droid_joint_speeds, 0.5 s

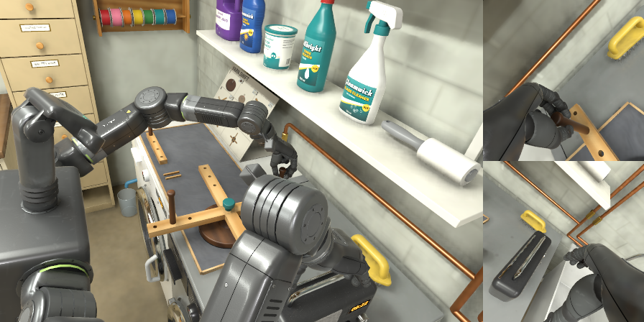R joints 150 68 -92 92 -84 101 -155, 439 -401 333, 0 0 -100, 100 0 0, 96, tips 15 -12 123, 21 106 124, 4 106 125, -13 107 122, -28 104 102. L joints 123 12 -101 62 90 -67 41, 666 21 174, 0 0 -100, -98 21 0, 8, tips 15 -38 125, 23 -62 123, 4 -60 121, -10 -40 66, -21 -39 60. Torso joints 183. Base. Camera 167 -611 762, 41 72 -57, 89 -44 8

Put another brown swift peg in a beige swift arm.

[0.00, 0.00, 0.00, 0.00, 0.00, 0.00, 0.00, 0.00, 0.000, 0.000, 0.000, 0.000, 0.000, 0.000, 0.000, 0.000, 0.000, 0.000, 0.000, 0.000, 0.000, 0.000, 0.000, 0.00, 0.00, 0.00, 0.00, 0.00, 0.00, 0.00, 0.89, 0.001, 0.021, 0.006, 0.001, -0.011, 0.003, -0.001, -0.011, 0.003, 0.000, 0.000, 0.000, 0.000, 0.000, 0.000, 0.000, 0.000, 0.000, 0.000]
